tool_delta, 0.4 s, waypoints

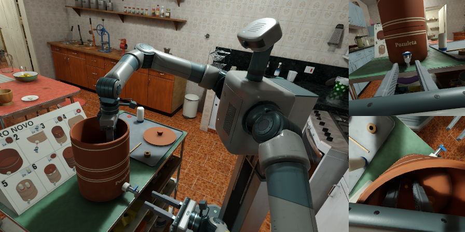R -208 509 650, 0 100 1, 8 1 -100, 31. L -24 643 511, -91 -1 42, 42 0 91, 44. Base. Camera 1543, 5 46 89, 99 -10 0

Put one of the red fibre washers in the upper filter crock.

R500499502500500500513 L500500500 B500500500
